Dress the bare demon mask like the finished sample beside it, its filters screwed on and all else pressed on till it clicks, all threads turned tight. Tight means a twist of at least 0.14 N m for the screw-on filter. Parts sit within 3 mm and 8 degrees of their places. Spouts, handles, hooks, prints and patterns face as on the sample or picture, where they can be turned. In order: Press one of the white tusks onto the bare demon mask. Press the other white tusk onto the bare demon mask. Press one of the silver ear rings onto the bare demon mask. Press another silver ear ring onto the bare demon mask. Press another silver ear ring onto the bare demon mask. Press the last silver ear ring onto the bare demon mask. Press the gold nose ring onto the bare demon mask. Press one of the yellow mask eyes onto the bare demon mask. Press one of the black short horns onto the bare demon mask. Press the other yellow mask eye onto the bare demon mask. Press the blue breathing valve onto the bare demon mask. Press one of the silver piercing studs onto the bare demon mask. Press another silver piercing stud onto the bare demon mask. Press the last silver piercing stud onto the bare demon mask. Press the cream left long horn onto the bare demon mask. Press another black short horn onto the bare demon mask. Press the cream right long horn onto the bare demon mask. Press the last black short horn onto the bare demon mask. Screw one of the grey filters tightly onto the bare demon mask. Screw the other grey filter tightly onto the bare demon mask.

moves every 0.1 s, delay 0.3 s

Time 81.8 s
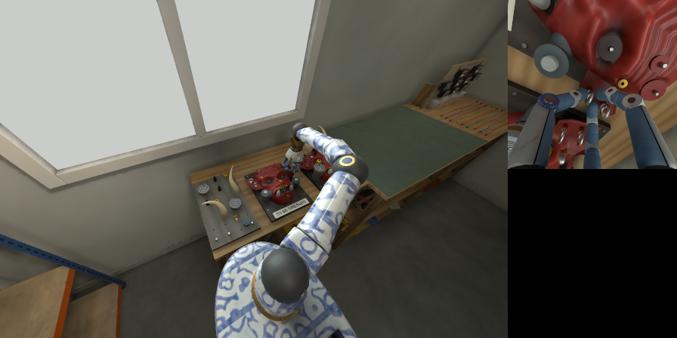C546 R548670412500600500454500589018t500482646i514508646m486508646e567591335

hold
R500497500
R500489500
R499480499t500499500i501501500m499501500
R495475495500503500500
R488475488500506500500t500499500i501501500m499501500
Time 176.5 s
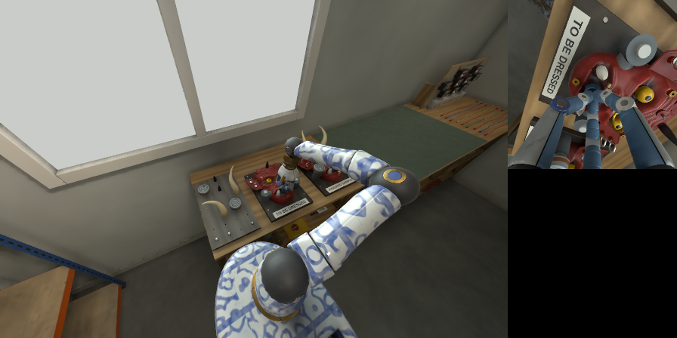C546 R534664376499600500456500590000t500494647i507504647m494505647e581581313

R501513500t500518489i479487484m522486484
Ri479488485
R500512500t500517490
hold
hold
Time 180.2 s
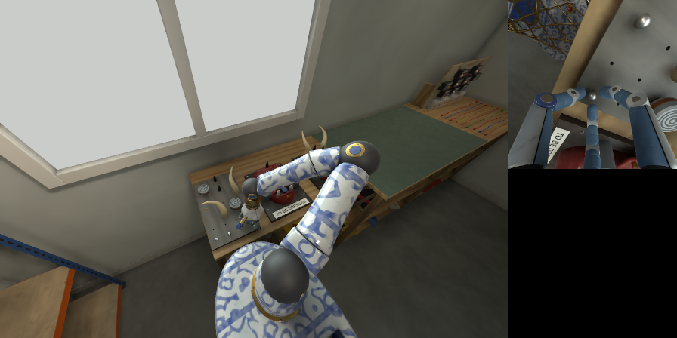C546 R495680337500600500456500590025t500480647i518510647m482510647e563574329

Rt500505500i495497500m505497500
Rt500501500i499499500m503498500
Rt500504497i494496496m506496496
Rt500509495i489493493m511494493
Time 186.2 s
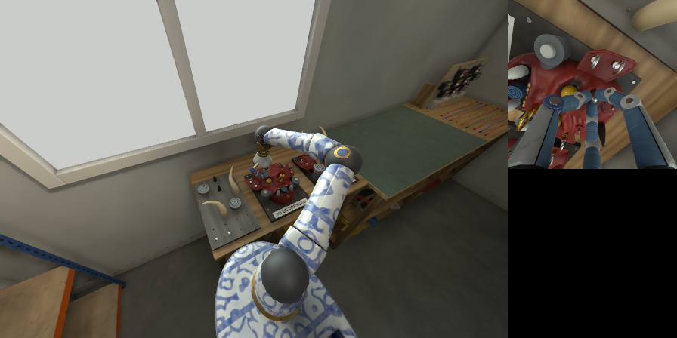C546 R506664395500600500456500590008t500490645i511506646m489506647e561583337

R500502500499500500500
R500502500499500500500
R500503500
R500503500499500500500
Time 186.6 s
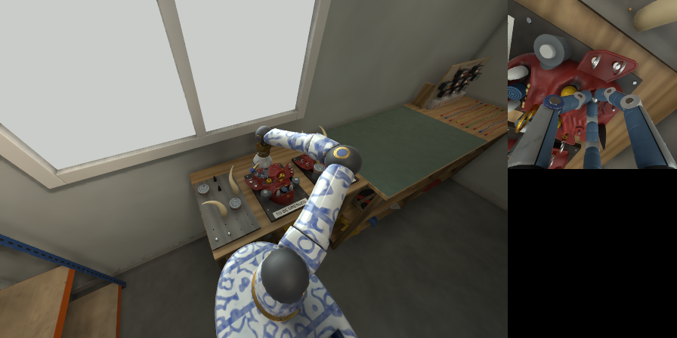C546 R506664395500600499456501590008t500490646i512506646m489506647e560584337

R500502500
R500502500499500500500
hold
R500502500499500500500
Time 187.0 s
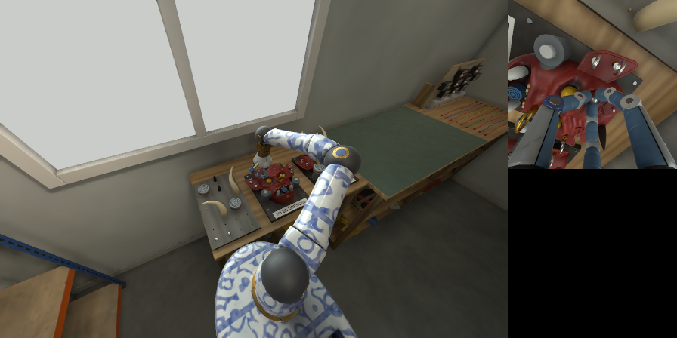C546 R506664395499600498456501590008t500490646i512506646m489506646e560584338

R500500500500500500500
hold
hold
hold
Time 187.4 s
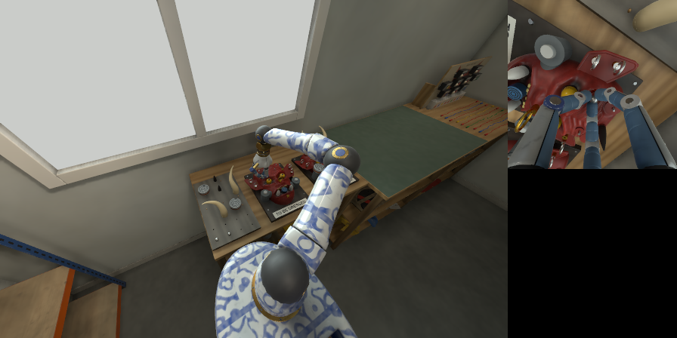C546 R506664395499600498456502590008t500490646i512506646m489506647e560584338

hold
Rt500502499i489497495m511497495
Rt500501500i498500499m502500499
Rt500499500i501500500m499500500
Rt500498500i501501500m499501500
Rt500497500i501501500m499501500
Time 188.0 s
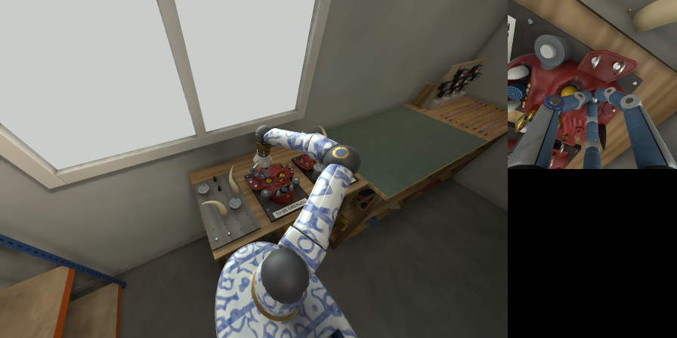C546 R506664395499600498456502590008t500490646i512506646m489506647e560584337

Rt500497500i502502500m498502500
hold
Rt500498500
R500499500t500498500i500501500
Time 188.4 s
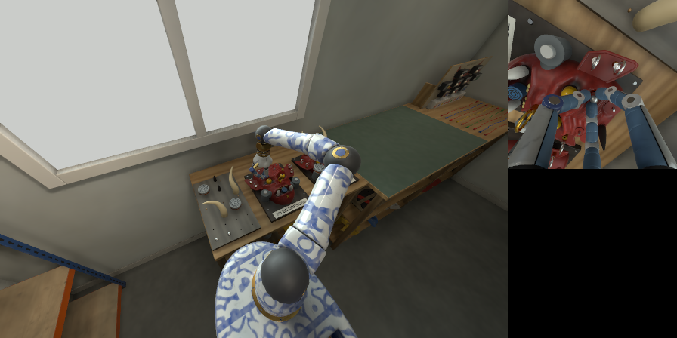C546 R506664395499600498456502590013t500487646i514507647m487507647e560584337

R500496500
R500493501t500504501i496498500m505498500
R499490502502500500500t500504501i495497500
R499490502t500504501m505497500
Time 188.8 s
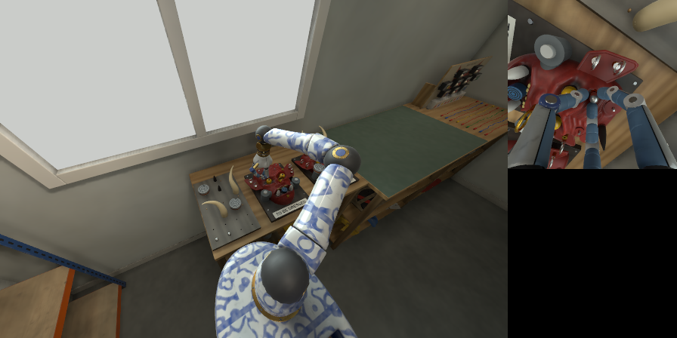C546 R506664395499600498456502590017t500485646i515508647m485508647e560584337

R500494501t500506500i495497500m505497500
R500498500t500506500i495497500m505497500
Rt500506499i495497499m505497499
R500500500i495497499m505497499
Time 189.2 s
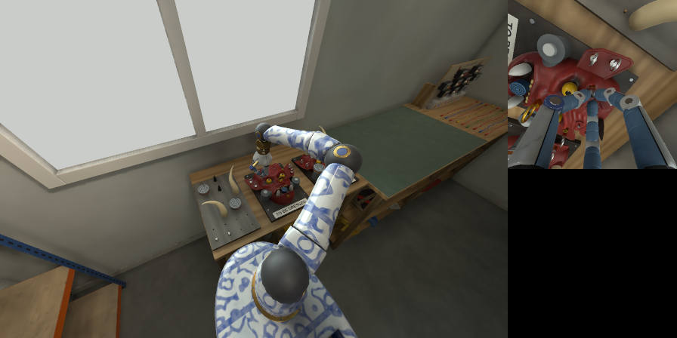C546 R506660396499600500456500590008t500489647i511506647m490506647e560582337

R500502500t500505498i495497497m506496497
R500504500i494497497
R500506500t500505498m506496497
R500507500m506496496
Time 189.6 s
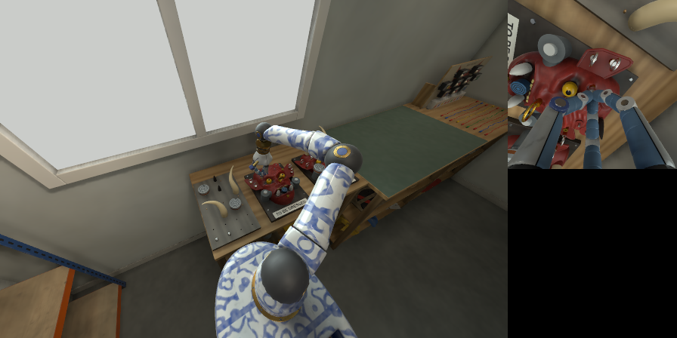C546 R506660396499600499456500590000t500493647i507504647m493504648e560582337

R500508500t500509495i490494494m511493493
R500510500500500499500t500507496i492495495m509495494
R501512500m509495495
R501514500i492495496
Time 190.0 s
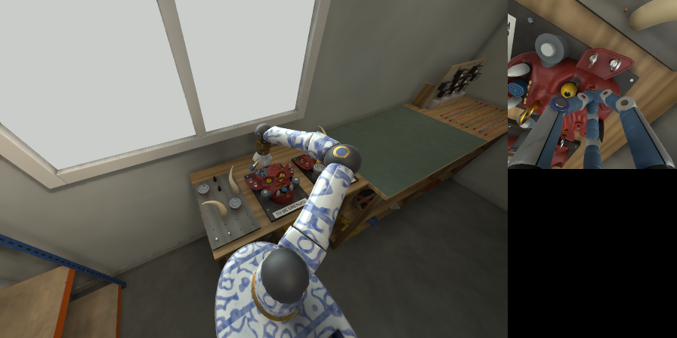C546 R506662396499600500456500590000t500494647i507504647m493504647e560582337

R501515500
R501516500
hold
hold
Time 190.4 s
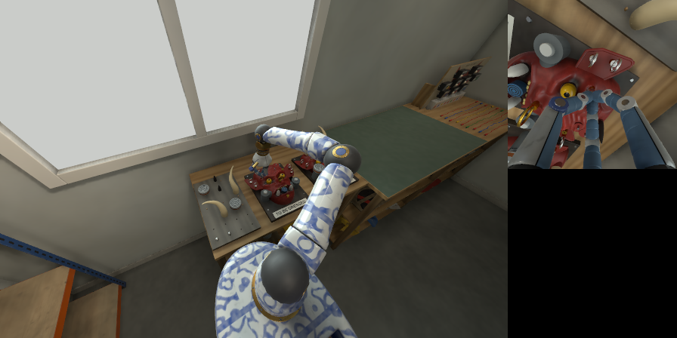C546 R506662397500600501456499590000t500493647i507504646m493504647e559582338

R501512500
R501507500
R501500500
R500492499t500507497
R497489493t500502498i497498497m503498497
R492490484t500492500i505503499m495503499
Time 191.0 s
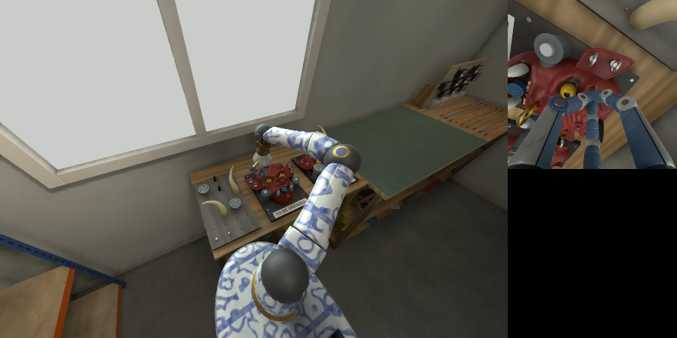C546 R506662396500600500456500590000t500494647i507504647m494504647e560582337

R485496472t500486500i511506500m489506500
R479502461m489506500
R476507455t500492500e502491493
R475510453i504502500
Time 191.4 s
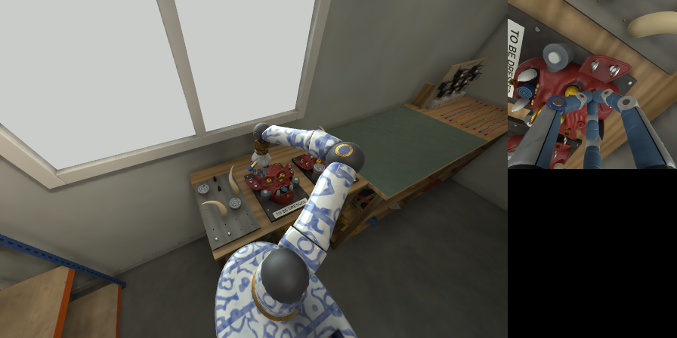C546 R504658391500600500456500590004t500490646i509505646m492505646e560579335

R475511453
R474512452
R474512452
R474512453e489495505
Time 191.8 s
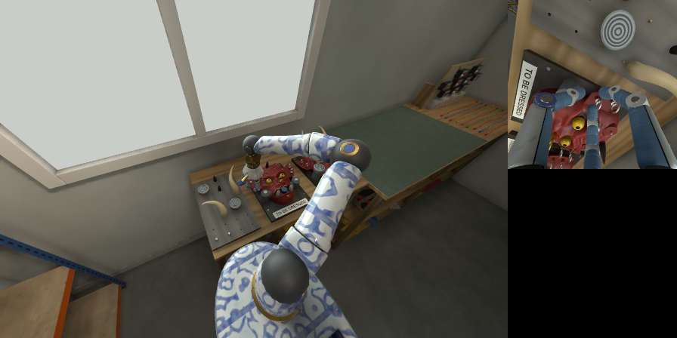C546 R494662372501600500456500590025t500479647i518510646m482510646e560574332

R474511453500499501500
R475511453
R475512453499500501500
R475513455
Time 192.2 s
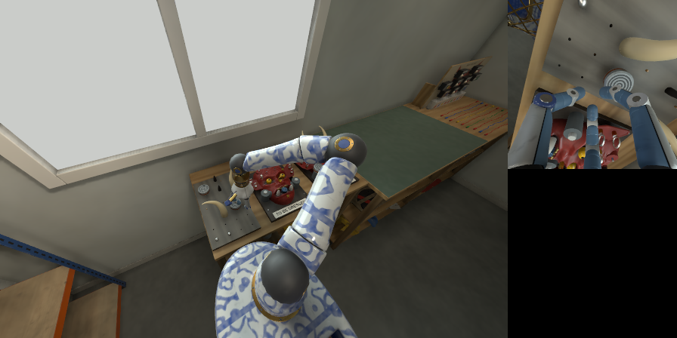C546 R483667352501600500456500590026t500479647i518510646m482510646e555570332

R479513462e473501514
R484512469
R490510480
R494508490
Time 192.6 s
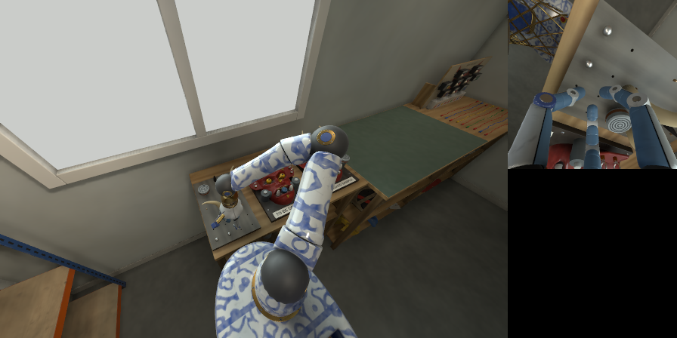C546 R472673331500600501456500590026t500479647i518510646m482510646e541567338

R497505496
hold
hold
hold
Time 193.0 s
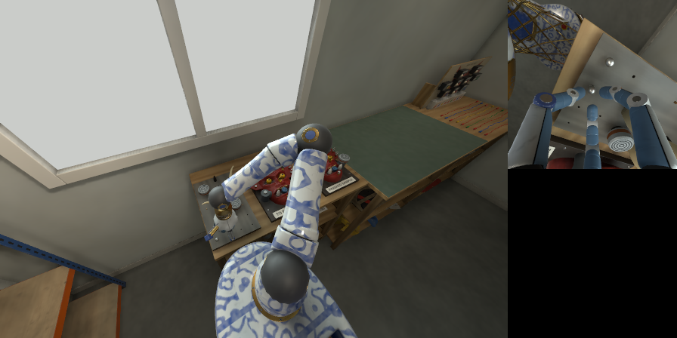C546 R470676325500600500456500590026t500479647i518510646m482510646e536568340

R501504500
R502509500
R502511500
R501511500t500503500i498499500m502499500
R500508500t500505500i496498500m504498500
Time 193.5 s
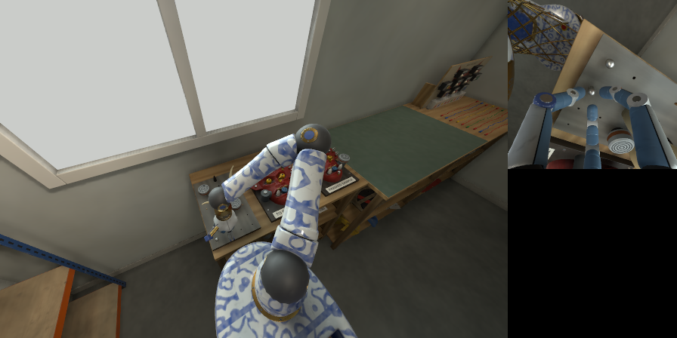C546 R470677325500600500456500590026t500479647i518510646m482510646e535569341

R500505501t500505500
Rt500505500i496498500m504498500
Rt500505500i496498500m504498500
Rt500505500i496498500m504498500
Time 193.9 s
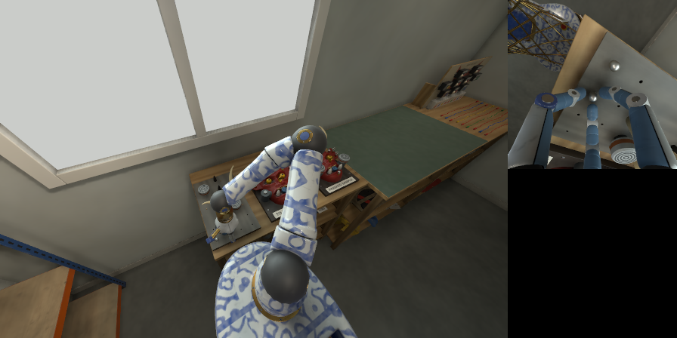C546 R470681325500600500456500590023t500481647i517510646m483510646e534571343

Rt500505500i496498500m504497500
Rt500499500i501500500m504497500
R500500500t500501499i499499499m500499500
Rt500506497i493496496m505497497
